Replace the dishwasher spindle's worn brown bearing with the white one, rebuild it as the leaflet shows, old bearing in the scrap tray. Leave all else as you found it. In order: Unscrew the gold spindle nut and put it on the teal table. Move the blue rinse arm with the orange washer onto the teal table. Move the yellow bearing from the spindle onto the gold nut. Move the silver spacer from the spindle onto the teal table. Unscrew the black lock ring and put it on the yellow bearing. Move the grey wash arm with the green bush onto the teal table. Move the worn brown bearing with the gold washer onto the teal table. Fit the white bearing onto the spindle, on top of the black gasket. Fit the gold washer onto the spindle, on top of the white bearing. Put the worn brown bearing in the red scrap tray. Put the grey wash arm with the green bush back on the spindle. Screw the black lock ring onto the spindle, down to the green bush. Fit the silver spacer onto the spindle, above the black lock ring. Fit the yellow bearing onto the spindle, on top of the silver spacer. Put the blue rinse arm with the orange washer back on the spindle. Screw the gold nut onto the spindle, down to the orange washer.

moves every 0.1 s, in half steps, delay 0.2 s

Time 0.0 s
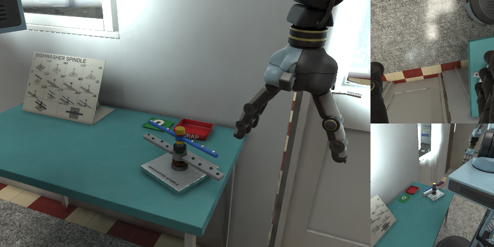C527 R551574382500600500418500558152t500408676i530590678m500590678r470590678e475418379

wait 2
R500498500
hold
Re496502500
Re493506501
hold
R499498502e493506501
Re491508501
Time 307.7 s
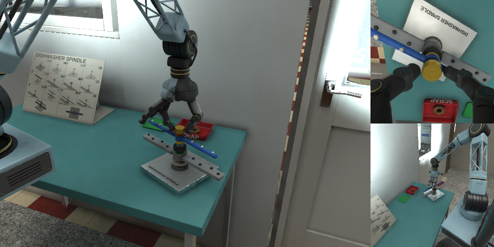C527 R496622484500600500406500534037t500469676i530624657m500529678r470622659e451477409

R497500501500428500500
R500500500500468500500
hold
hold
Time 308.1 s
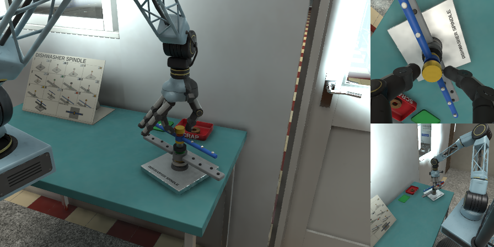C527 R496622484500600499405500469037t500469676i530624657m500529678r470622659e457483401

hold
Rt500503500m500497500r500502498
Rt500505500m500495500
Rt500505500
Rt500505500m500499500
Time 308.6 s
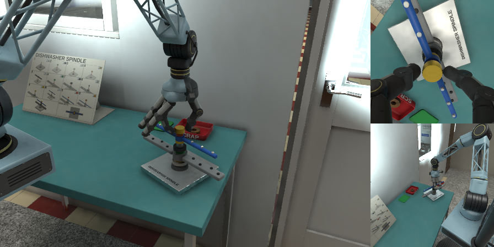C527 R496622484500600500406500466035t500470676i530624657m500528678r470622659e457483400

R500500500500502500500t500503499m500495498
R500500500500508500500t500510496i500496504m500483494r500500499
R500500500500542500500t500517494i500493505m500473490r500496503
R499500502500580500500t500518493i500493506m500471488r500493506e478478530
R499498502500602500500t500518493i500492506m500471488r500494505
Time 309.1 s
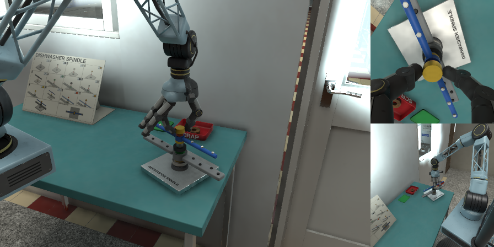C527 R496622484500600500405500468029t500473676i530624657m500526678r470621660e457483401

R500498500500606500500i500492506r500495503
R500498500500606500500i500492505r500496503
R500498500500606500500i500492505r500497502
R500498500500604500500i500492505
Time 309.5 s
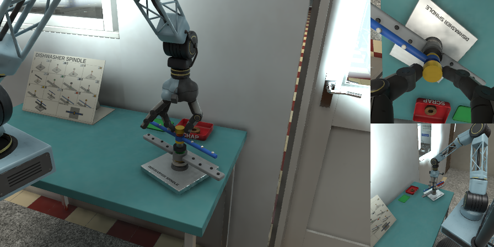C527 R496622484500600500402500522027t500474675i530616664m500524677r470613667e452478408

R500498500498604499500i500492505
R500498500498604499500i500492505r500499500e475484537
R500498500500606500500i500492504r500498501
R500498500500606500500i500492504r500497502
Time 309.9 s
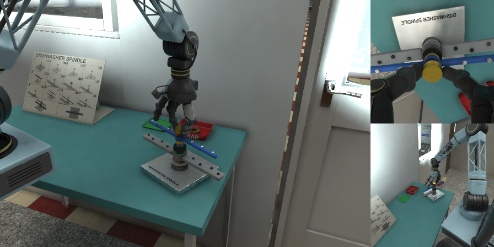C527 R496622484500600500451500587027t500474675i530605671m500524677r470608670e446473418

R500498500500604500500r500495503
R500498500498604499500
R500498500498604499500m500472489r500499500
R500498500498604499500r500499500
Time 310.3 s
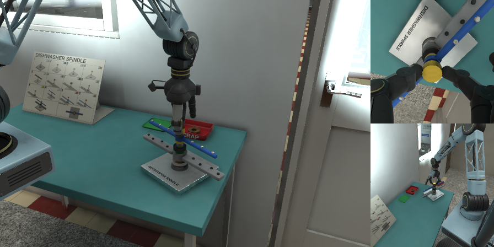C527 R496622484499600500524500597027t500474675i530596675m500524677r470605672e441471425

R500498500500602500500r500498501e479494528
R500498500500602500500r500496502
R501498498500600500500
R500498500498600499500
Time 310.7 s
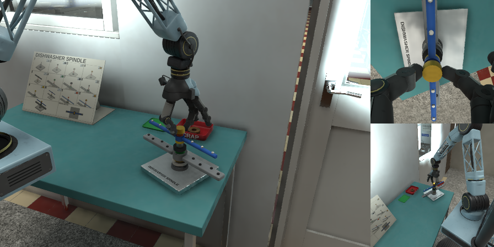C527 R496622484500600500577500563027t500474675i530595676m500524677r470602673e436469432

R500498500498600499500r500498501
R500498500500600500500e485496526
R500498500500600500500
R501500498500600500500
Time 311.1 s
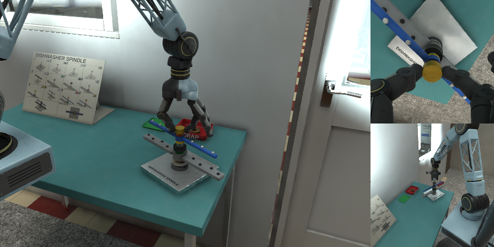C527 R496622484500600500599500488027t500474675i530595676m500524677r470599675e432468439

R500498500500600500500
R500498500500600500500
R500500500498600499500
R500498500498600499500e483502525
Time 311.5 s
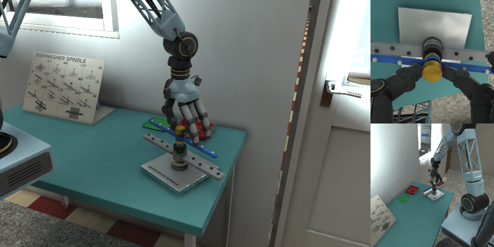C527 R496622484500600501567500426027t500474675i530595676m500524677r470598675e429468444

R500498500500600500500
R501498498500600500500
R500498500500596500500
R500498500500564500500
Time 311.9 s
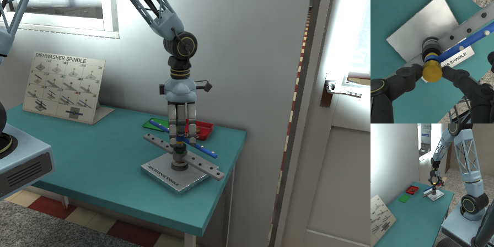C527 R496622484500600500511500401027t500474675i530595676m500524678r470598675e425468450

R500498500500526500500
hold
hold
hold
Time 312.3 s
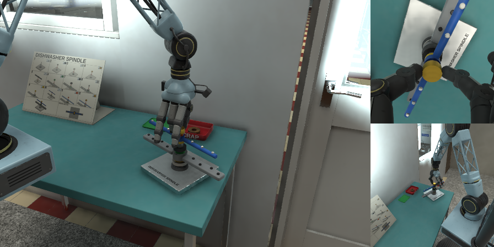C527 R496622484500600500457500410027t500474675i530595676m500524678r470598675e423469455

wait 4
Rt500510497m500484495
Rt500501500m500498500
Rt500499500m500501500
R501498498501494498500
R501498498500460500500t500499499m500500499
R500498500500424500500m500500499
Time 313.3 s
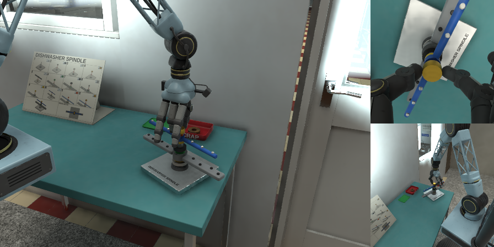C527 R496622484500600500458500409031t500472676i530595676m500526678r470598675e423469455

R500500500500402500500t500498500m500502500
R500500500500400500500t500498500m500502500
R498500499500400500500t500498500
R500500500500400500500t500499500i500505497r500505497e522498464
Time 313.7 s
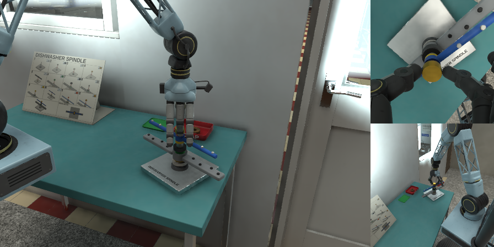C527 R496622484500600500510500400033t500470675i530595676m500527678r470598675e425468451

R500500500500400500500i500516491m500501500r500515491
R500500500501400503500i500520488r500520487
R498500499501400503500i500519488m500501500
R500500500500400500500i500515489r500513490
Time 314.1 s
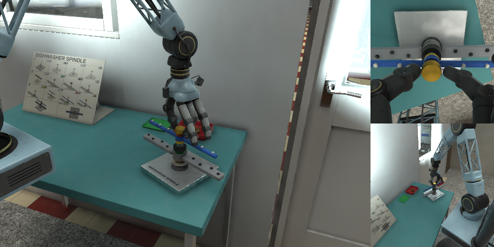C527 R496622484501600500572499431036t500469675i530604671m500528678r470606671e428468444

R500500500500400500500i500509493r500508493
R500500500500400500500i500507495r500506495
R500500500502400501500
R501500498502400501500e522506464
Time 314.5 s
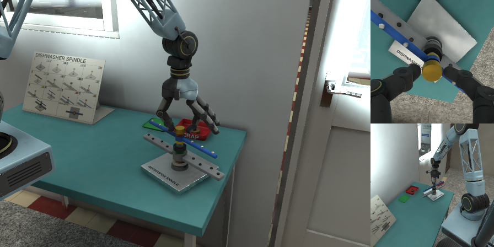C527 R496622484500600500600500495036t500469675i530621659m500529678r470622659e432468439

R498500499499400502500
R500500500500400500500
R499500502500400500500
R500500500500400500500e525508463
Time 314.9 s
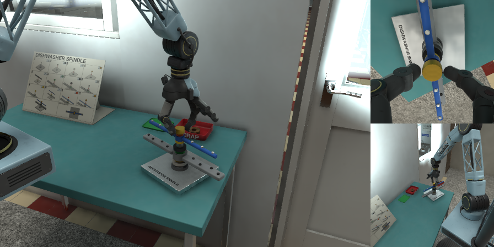C527 R496622484500600500578500562036t500469675i530625657m500529678r470624657e436469432

R500500500500398500500
R501500498500396500500r500501500
R500500500499396502500
R500500500499396502500
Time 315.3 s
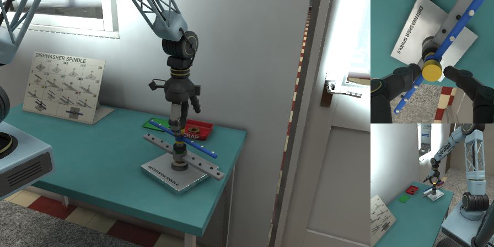C527 R496622484500600500527500596036t500469675i530625657m500529678r470624657e440471425

R502500501500396500500
R500500500502396501500e529518453
R499500502502396501500
R501502498500396500500
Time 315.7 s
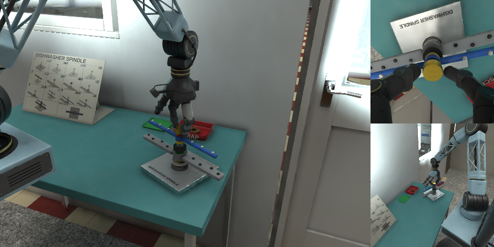C527 R496622484500600500446501584036t500469675i530625657m500529678r470624658e445473418

R498500499500396500500
R499500502500396500500e536528452
R500500500500396500500
R503500499500398500500
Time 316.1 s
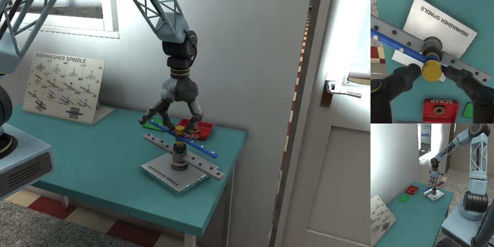C527 R496622484500600500403500525037t500469675i530625657m500529678r470624658e451477409

R499500502500428500500
R499500502500468500500
hold
hold
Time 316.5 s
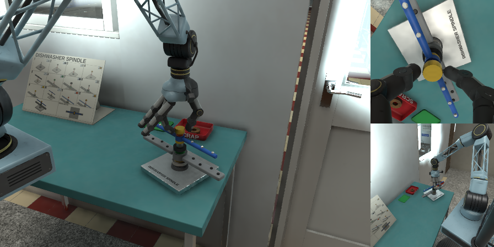C527 R496622484500600500406500466037t500469675i530625657m500529678r470624658e457483400

hold
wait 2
R498502499
hold
hold
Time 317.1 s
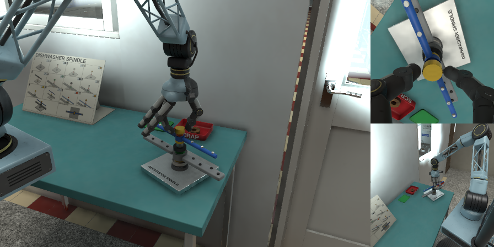C527 R496622484500600500406500466037t500469675i530625657m500529678r470624658e458483400

R500500500
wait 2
Rt500501500m500498500
Rt500504500m500496500
Rm500496500
Rm500496500
R500500500500502500500t500499500m500500501
R500500500500508500500t500506499i500498501m500490497r500499501
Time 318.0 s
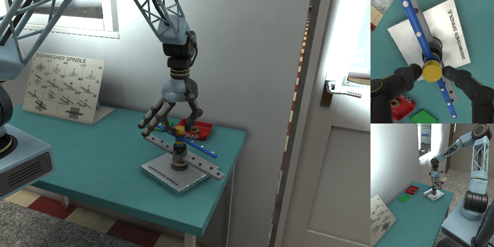C527 R496622484500600500406500466031t500472675i530625657m500526678r470624658e458483400

R500500500500542500500t500513496i500495504m500479492r500496504
R500500500500580500500t500519494i500493506m500471488r500492507
R500498500500602500500t500517494i500492506r500491507e469472541
R500498500500606500500t500518494i500492506m500472489r500492506
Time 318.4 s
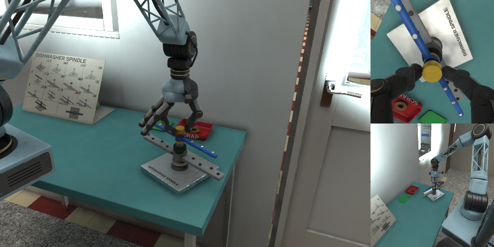C527 R496623484500600500403500477028t500473675i530622659m500524678r470623659e457482402

R500498500500606500500i500492506r500492506
R500498500500604500500i500492505r500492505
R500498500500604500500i500492505r500492505
R500498500500604500500i500492505r500496503
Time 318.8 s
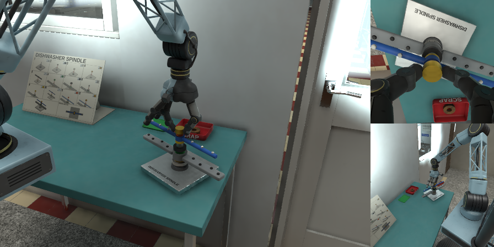C527 R496623484500600500417500556027t500474675i530612667m500524677r470612667e450477411

R500498500500606500500i500492505m500472488r500494503e475484537
R500498500500606500500i500492505r500496502
R500500500500604500500r500501499
R500498500498604499500
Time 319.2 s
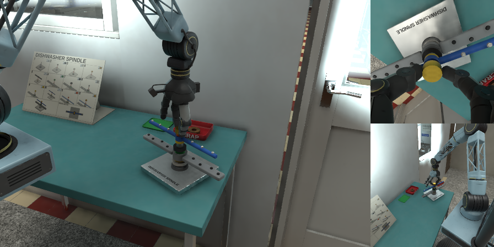C527 R496623484500600500478500597027t500474675i530602673m500524678r470604673e444473419

R500498500498604499500
R500500500500606500500
R500498500500604500500e479494528
R500498500500602500500
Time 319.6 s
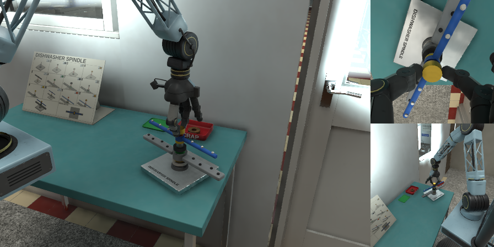C527 R496623484500600500549500587027t500474675i530598675m500524678r470603674e439470428

R500498500500600500500
R500498500500600500500
R500498500500600500500
R500498500498600499500
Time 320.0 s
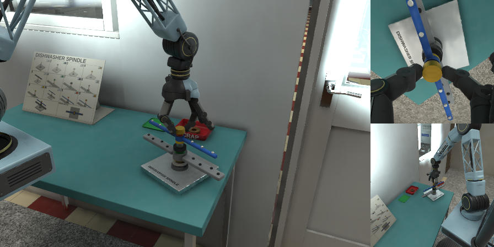C527 R496623484500600501595500532027t500474675i530598675m500524678r470603673e435469434

R500498500498600499500
R500500500500600500500e485498526
R501500498500600500500
R501498498500600500500
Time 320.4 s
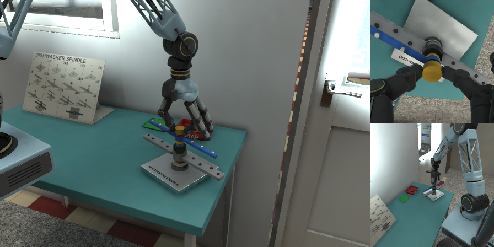C527 R496623484500600500593500462027t500474675i530598675m500524678r470603673e431468441

R500498500498600499500
R500498500498600499500
R500500500500600500500e485500526
R500498500500600500500
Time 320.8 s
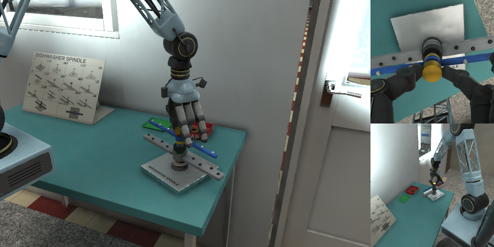C527 R496623484500600500545500411027t500474675i530598675m500524677r470603673e428468446

R500498500500600500500
R500500500498596499500
R500498500498564499500
R500498500500528500500
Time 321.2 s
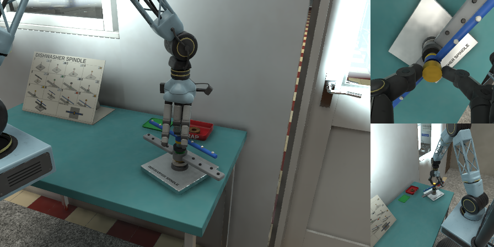C527 R496623484500600500476500403027t500474675i530598675m500524677r470603673e424469452

hold
hold
hold
hold
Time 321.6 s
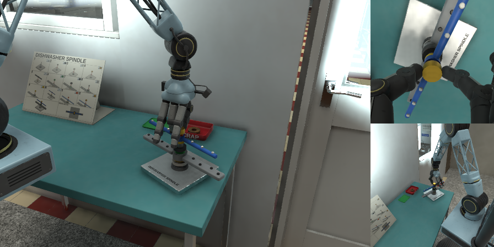C527 R496623484500600500457500410027t500474675i530598675m500524677r470603673e423469455

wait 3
Rt500510497m500484495r500503498
Rt500501500m500498500r500501500
R500496500500498500500t500499500m500501500
R501498498500492500500
R501500498500460500500t500499499m500500499
R500500500500422500500m500500499r500498501
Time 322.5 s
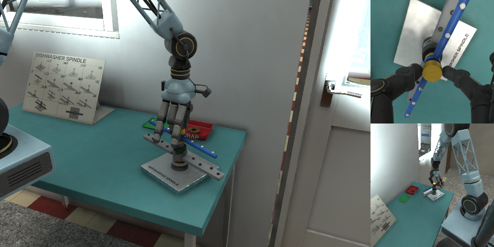C527 R496622484500600500458500409031t500472676i530598675m500526678r470603673e423469455

R500500500500402500500t500497500i500503498m500503500r500501499e518496464
R500498500500398500500r500501500
R498500499500398500500t500498500r500501500
R499500502500398500500i500505498m500501500r500502499
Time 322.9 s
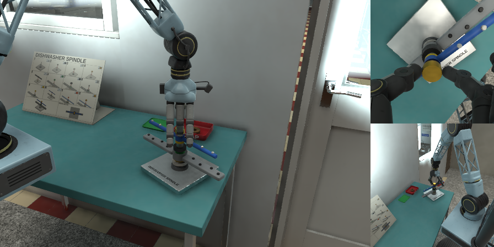C527 R496622484500600500510500401034t500470675i530599675m500527678r470603673e425468451

R500500500502398501500i500506497r500506496
R501500498502398501500i500513491r500508495
R499500497500398500500i500511492r500515489
R497500501500398500500i500513491r500511492e521502466
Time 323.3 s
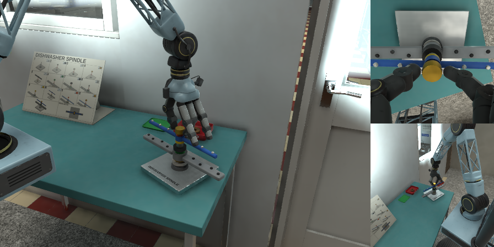C527 R496622484500600500574500433037t500469676i530605672m500529678r470605672e428468445

R499500502499400502500i500512491r500508494
R501500498499400502500i500509493r500509493
R500500500502398501500
R500500500502398501500r500505495
